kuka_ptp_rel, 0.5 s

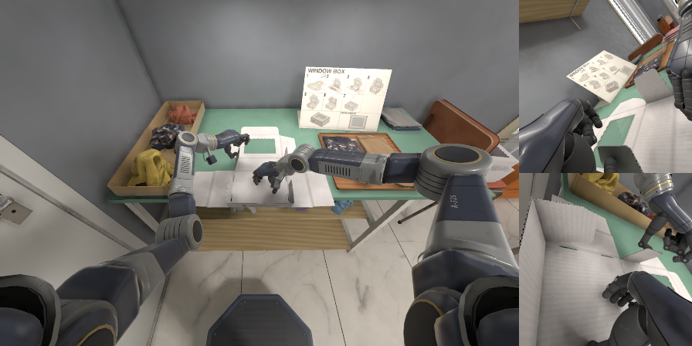R joints 28 85 -110 81 89 -32 -1, 539 -24 16, 0 0 -100, 58 82 0, 65, tips 15 7 124, 21 86 125, 4 87 125, -13 88 122, -27 88 110. L joints -1 49 12 50 54 -69 -73, 691 75 77, 31 -42 -85, -47 71 -52, 29, tips 16 -17 107, 16 -78 108, 6 -43 74, -10 -40 66, -22 -39 59. Torso joints 507. Base. Head 0 49. Camera 111 0 585, 66 0 -75, 0 -100 0

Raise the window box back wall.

R: PTP_REL {A1 -0.01, A2 0.03, A3 -0.01, A4 0.03, A5 -0.04, A6 0.00, A7 0.06}
R: GRIP(63.9)
L: PTP_REL {A1 2.15, A2 2.91, A3 -2.82, A4 -2.41, A5 -1.98, A6 -3.51, A7 -6.09}
